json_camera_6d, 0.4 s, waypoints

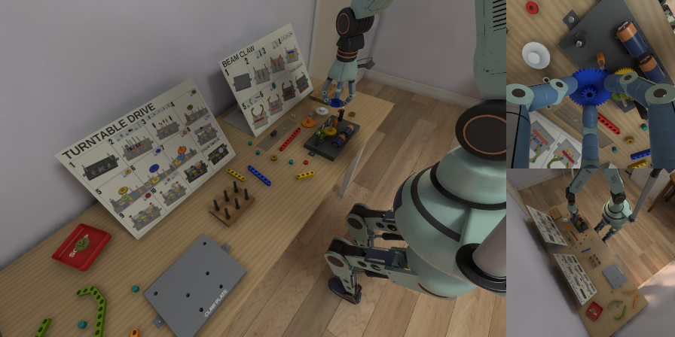R 296 -245 843, 7 64 77, -36 73 -58, 34, tips 0 -24 146, 22 12 146, -22 12 146. Base. Camera 1355, -6 -65 -76
{"arm": {"position": [0.296, -0.245, 0.843], "rotation": [0.932, 0.233, -0.279, -0.357, 0.733, -0.579], "gripper": 0.034, "thumb": [0.000, -0.024, 0.146], "index": [0.022, 0.012, 0.146], "middle": [-0.022, 0.012, 0.146]}, "base": [0.000, 0.000, 0.000]}

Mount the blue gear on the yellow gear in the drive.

{"arm": {"position": [0.264, -0.217, 0.822], "rotation": [0.962, 0.162, -0.221, -0.266, 0.745, -0.611], "gripper": 0.019, "thumb": [0.000, -0.015, 0.142], "index": [0.008, 0.005, 0.139], "middle": [-0.008, 0.005, 0.140]}, "base": [0.000, 0.000, 0.000]}
